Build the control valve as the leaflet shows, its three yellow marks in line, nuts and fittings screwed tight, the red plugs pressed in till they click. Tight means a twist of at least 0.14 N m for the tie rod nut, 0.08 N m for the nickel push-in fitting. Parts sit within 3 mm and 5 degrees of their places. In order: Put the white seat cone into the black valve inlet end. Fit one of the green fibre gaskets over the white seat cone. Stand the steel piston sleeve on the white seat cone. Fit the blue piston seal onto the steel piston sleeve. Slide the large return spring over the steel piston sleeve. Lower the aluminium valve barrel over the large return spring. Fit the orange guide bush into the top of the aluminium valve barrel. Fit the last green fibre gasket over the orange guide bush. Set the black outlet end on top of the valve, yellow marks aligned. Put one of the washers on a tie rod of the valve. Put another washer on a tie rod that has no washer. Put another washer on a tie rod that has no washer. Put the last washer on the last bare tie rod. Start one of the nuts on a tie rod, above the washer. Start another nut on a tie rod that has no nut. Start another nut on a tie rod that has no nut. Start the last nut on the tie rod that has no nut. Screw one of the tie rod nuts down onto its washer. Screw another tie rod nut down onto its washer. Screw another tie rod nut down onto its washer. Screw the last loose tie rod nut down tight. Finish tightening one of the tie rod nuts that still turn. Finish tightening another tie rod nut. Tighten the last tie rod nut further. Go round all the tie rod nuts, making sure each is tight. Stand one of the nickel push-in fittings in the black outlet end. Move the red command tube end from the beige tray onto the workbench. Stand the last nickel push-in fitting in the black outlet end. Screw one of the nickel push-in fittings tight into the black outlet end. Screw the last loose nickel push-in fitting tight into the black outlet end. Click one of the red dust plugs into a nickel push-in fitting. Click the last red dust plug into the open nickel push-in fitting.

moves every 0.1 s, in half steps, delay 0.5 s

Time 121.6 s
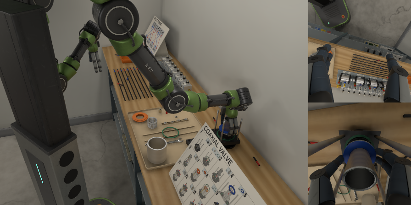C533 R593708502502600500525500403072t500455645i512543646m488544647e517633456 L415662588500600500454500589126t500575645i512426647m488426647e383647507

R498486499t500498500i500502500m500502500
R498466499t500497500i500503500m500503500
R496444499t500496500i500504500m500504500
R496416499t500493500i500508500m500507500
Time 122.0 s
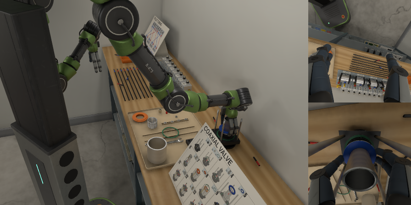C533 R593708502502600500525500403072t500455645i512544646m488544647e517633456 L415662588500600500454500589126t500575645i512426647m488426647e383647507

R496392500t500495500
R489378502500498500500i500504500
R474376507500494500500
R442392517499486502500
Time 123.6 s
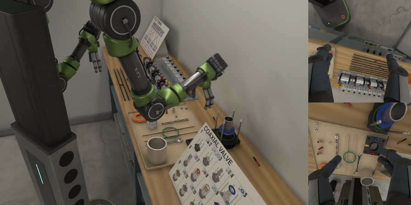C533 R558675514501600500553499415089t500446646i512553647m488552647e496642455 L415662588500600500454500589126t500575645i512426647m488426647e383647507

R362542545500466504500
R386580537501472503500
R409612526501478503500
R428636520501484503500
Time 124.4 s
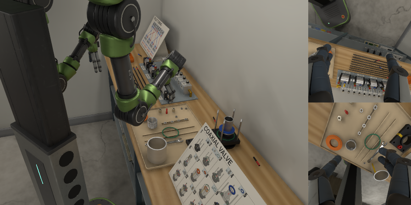C533 R509682531500600499583499444089t500446646i512553647m488552647e478646451 L414662588500600500454500589126t500575645i512426647m488426647e383647507

hold
hold
hold
hold
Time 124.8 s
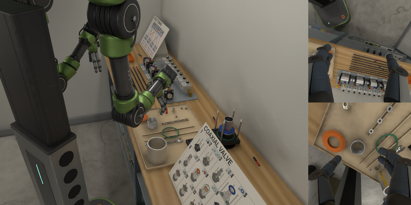C533 R500702534499600499587500450089t500446646i512553647m488552647e476646449 L415662588500600500454500589126t500575645i512426647m488426647e383647507

hold
hold
hold
R501500498
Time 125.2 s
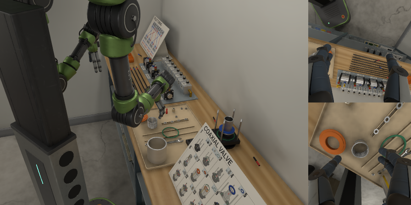C533 R498707534499600500587501452089t500446646i512553647m488552647e475646449 L414662588500600500454500589126t500575645i512426647m488426647e383647507

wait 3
R500508496501500498500t500505500i500495500m500495500
R500520496
R498540493i500495500
R498556493t500505500i500495500m500495500
R498562493t500503500i500498500m500498500
R498558495t500513499i500490500m500490500
R499544497501500498500t500504500i500497500m500497500
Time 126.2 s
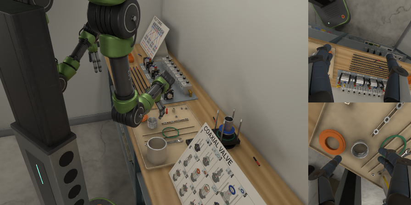C533 R499708534499600500587500451085t500448646i512551647m488551647e475646449 L415662588500600500454500589126t500575645i512426647m488426647e383647507

R499530497t500513498i500489499m500489499
Rt500495500i500502500m500502500
Ri500503500
Rt500492501
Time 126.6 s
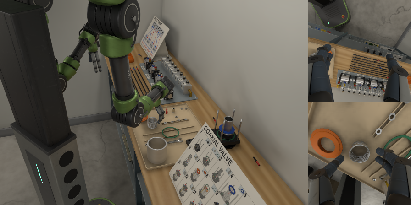C533 R498716534500600500587500452076t500454646i512546647m488546647e475646449 L414662588500600500454500589126t500575645i512426647m488426647e383647507

hold
hold
hold
hold
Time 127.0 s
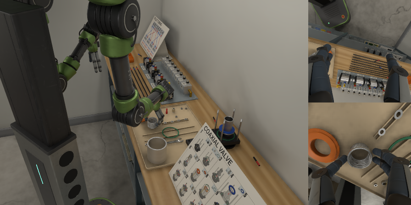C533 R498721533500600500587500451059t500463645i512538646m488539646e476646449 L415662588500600500454500589126t500575645i512426647m488426647e383647507

Rt500505500i500495500m500495500
hold
Rt500505500i500495500m500495500
Rt500505500i500495500m500495500
Rt500505500i500495500m500495500
Rt500505500i500495500m500495500
Rt500505500i500495500m500495500
Rt500501500i500495500m500495500
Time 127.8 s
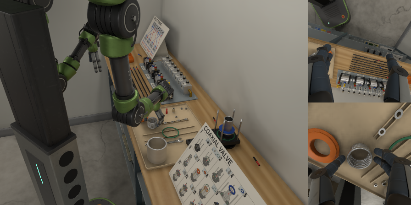C533 R498721533501600500587500451066t500458646i512540647m488540647e476646449 L414662588500600500454500589126t500575645i512426647m488426647e383647507

Rt500501500i500499500m500499500
Rt500508498i500495499m500495499
Rt500515497i500491498m500491498
Rt500518495i500488497m500488497
R499490497t500517496i500487497m500488497
R501474496t500517496i500486497m500486497
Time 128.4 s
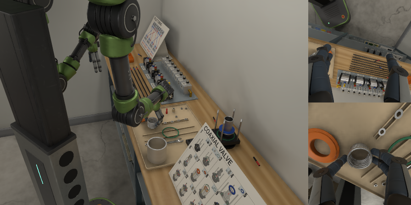C533 R498721533501600500587500451053t500463646i512534647m488533647e476646449 L414662588500600500454500589126t500575645i512426647m488426647e383647507

R506442489500502500500t500516497
R511406481500504500500
R517374472503506499500
R523352462504508500500
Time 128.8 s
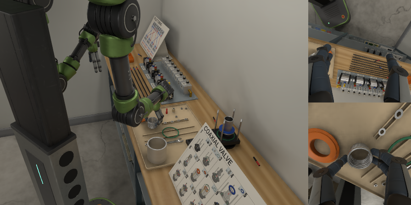C533 R498721533501600500587500451050t500466645i512534646m488533647e476646449 L415662588500600500454500589126t500575645i512426647m488426647e383647507

R529342457505510498500
R531340452505510498500
R541352447505514498500
R556376440506518496500
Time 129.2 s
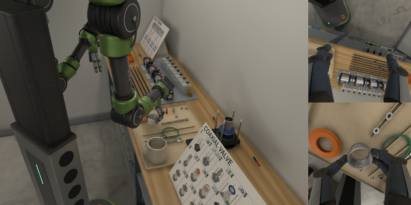C533 R499712532501600500587500450050t500466645i512534646m488533647e475646448 L415662588500600500454500589126t500575645i512426647m488426647e383647507

R581410430506524496500
R606446420507530494500
R625472410504534495500
R637488408504538495500
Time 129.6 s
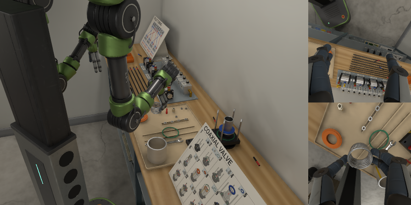C533 R504689526502600504584501446050t500466645i512534646m488533647e472647443 L414662588500600500454500589126t500575645i512426647m488426647e383647507

R643496412501538496500
R652498424499540497500
R658500441496540499500
R664500460495540502500
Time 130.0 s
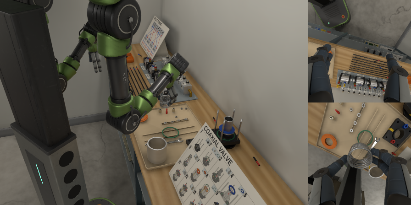C533 R516675516504600507577501436050t500466645i512534646m488533647e472647441 L414662588500600500454500589126t500575645i512426647m488426647e383647507

R669500475494540504500
R672498485493540506500
R673498494493540506500
R669498503493538506500
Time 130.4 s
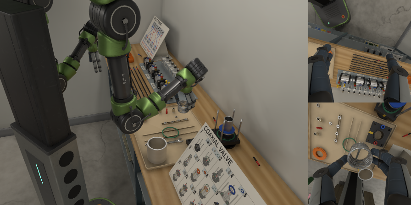C533 R538674503507599507562501422050t500466645i512534646m488533647e475647442 L415662588500600500454500589126t500575645i512426647m488426647e383647507

R655504513496534505500
R629516520496528505500
R595530520497520503500
R556542514
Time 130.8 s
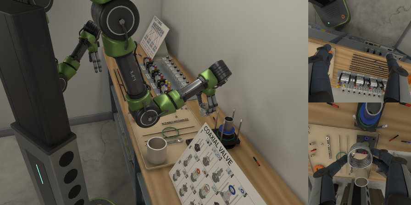C533 R564674499505600503545501410050t500466645i512534646m488533647e491644448 L415662588500600500454500589126t500575645i512426647m488426647e383647507

R527542508
R509534503501502498500
R499520502
R497510501
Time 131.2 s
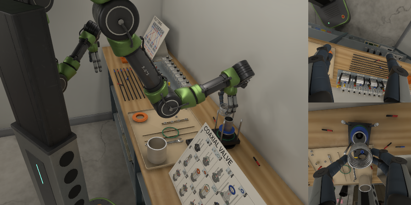C533 R585675501501600500530500405050t500466645i512534646m488533647e510637454 L415662588500600500454500589126t500575645i512426647m488426647e383647507

hold
hold
hold
R498498499
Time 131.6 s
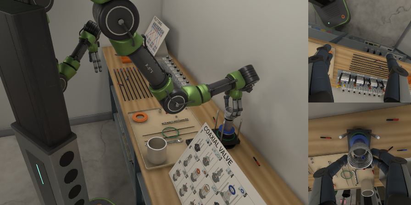C533 R593682502500600499525499403050t500466645i512534646m488533647e516633456 L415662588500600500454500589126t500575645i512426647m488426647e383647507

hold
hold
hold
hold
R496496499
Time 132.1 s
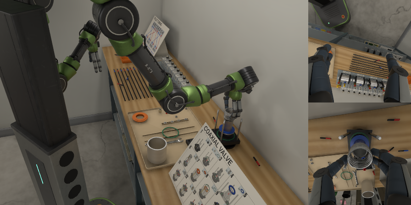C533 R593683503501600499525499403050t500466645i512534646m488533647e516634456 L415662588500600500454500589126t500575645i512426647m488426647e383647507

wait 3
R496498500499500502500
R496498500500500504500
R496500500
R496504499
R496508499499500502500
R496512499
R498522499
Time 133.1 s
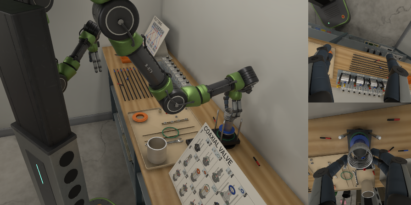C533 R593683503501600499525499403050t500466645i512534646m488533647e516634456 L415662588500600500454500589126t500575645i512426647m488426647e383647507

R498536499
R498552499
R496562499
R496562499
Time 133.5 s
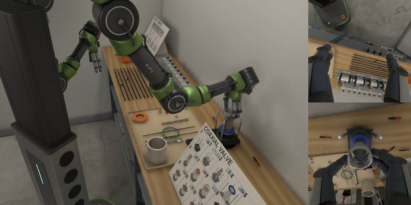C533 R592684503499600499525500403050t500466645i512534646m488533647e516633456 L415662588500600500454500589126t500575645i512426647m488426647e383647507

R496556499
R498542499
R498528499
hold
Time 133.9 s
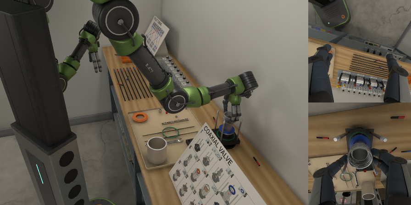C533 R592690503498600499525499403050t500466645i512534646m488533647e517633456 L415662588500600500454500589126t500575645i512426647m488426647e383647507

hold
hold
hold
Rt500508499i500493499m500493499
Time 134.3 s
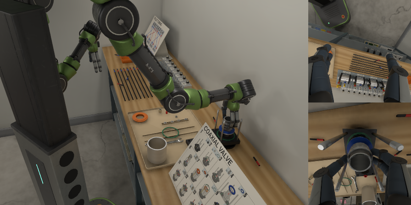C533 R592699503498600499525499403050t500466645i512534646m488533647e517633456 L415662588500600500454500589126t500575645i512426647m488426647e383647507

R496496499t500499500i500499500m500499500
R496492499t500499500i500502500m500502500
R498484499t500498500i500503500m500503500
R498464499503500497500t500497500i500504500m500504500
R496440499505500493500t500492500i500508500m500508500
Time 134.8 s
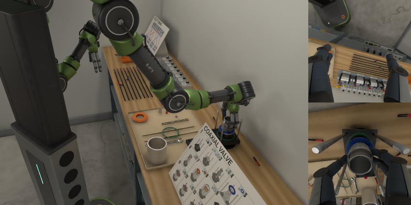C533 R592700503498600499525499403050t500466645i512534646m488533647e517633456 L415662588500600500454500589126t500575645i512426647m488426647e383647507

R492414497509498482500t500484500i500515500m500516500
R487398495515490471500t500478500i500522500m500522500
R474400490517472459500t500482500i500518500m500519500
R459414485516452451500t500489500
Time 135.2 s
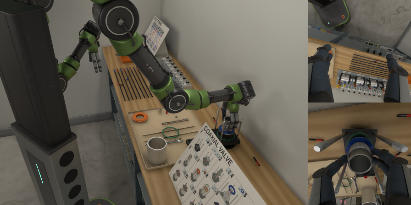C533 R592699503498600499525499403055t500463645i512536646m488535647e517633456 L415662588500600500454500589126t500575645i512426647m488426647e383647507

R441436480509430446500
R434454478501416445500i500502500
R437472479495420449500
R445484482493432455500
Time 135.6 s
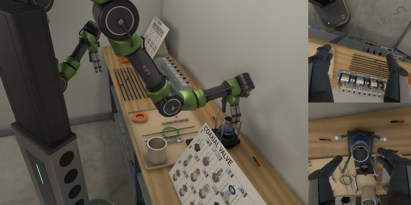C533 R592687503508600504527502404091t500445645i512553647m488553647e512636454 L415662588500600500454500589126t500575645i512426647m488426647e383647507

R452492485492444459500
R456494486489448460500
R449496483481440459500
R439498480472428455500
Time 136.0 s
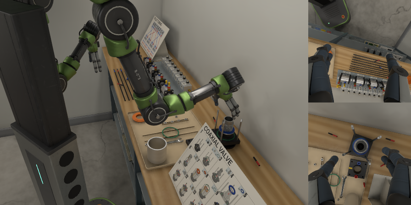C533 R585677500532593517559494419105t500438645i512561647m488561647e499642449 L415662588500600500454500589126t500575645i512426647m488426647e383647507

R430500476464420453500
R426500475459416451500
R424500474454416451500
R426498475450418452500
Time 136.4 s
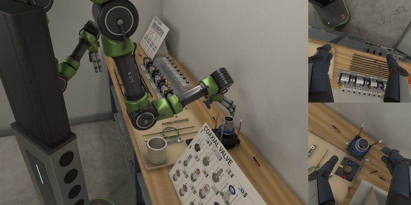C533 R578675498546585525577475442106t500438645i512561647m488561647e488645446 L415662588500600500454500589126t500575645i512426647m488426647e383647507

R426498475446418456500
R426498475442420460500
R426500475440420467500
R426500475438420471500
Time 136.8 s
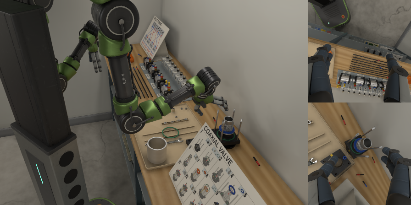C533 R568675495555577531583447484106t500438645i512561647m488561647e477647442 L415662588500600500454500589126t500575645i512426647m488426647e383647507

R429498474437418475500
R429498474437418475500
R431498474436416478500
R429498474436416483500
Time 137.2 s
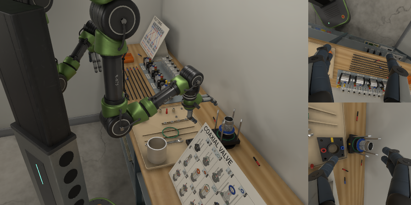C533 R557675491559573535564432534106t500438645i512561647m488561647e465647436 L415662588500600500454500589126t500575645i512426647m488426647e383647507

R431496474437414487500
R431496474437410492500
R431498474437408496500
R430498476441406499500
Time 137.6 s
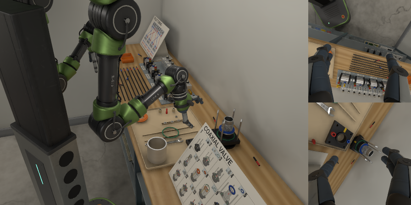C533 R546675487554576535530443577106t500438645i512561647m488561647e457645429 L415662588500600500454500589126t500575645i512426647m488426647e383647507

R430498476443404504500
R432498475443402509500
R432500475446400512500
R432508475452398514500
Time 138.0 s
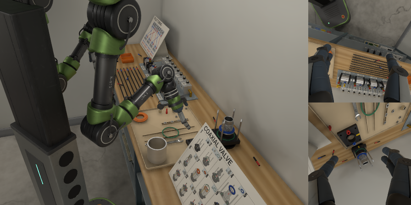C533 R536675484546583532491469595106t500438645i512561647m488561647e454643420 L415662588500600500454500589126t500575645i512426647m488426647e383647507

R432532477454396519500
R432560477459394523500
R434592478465396521500
R436610476474402518500
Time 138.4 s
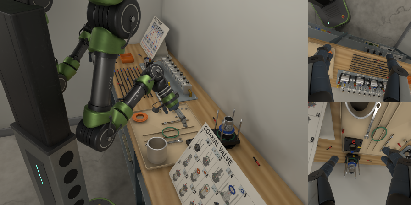C533 R524675480528594522439500579106t500438645i512561647m488561647e452641412 L415662588500600500454500589126t500575645i512426647m488426647e383647507

R446604480483418513500
R457582484491440507500
R474552490497462503500
hold
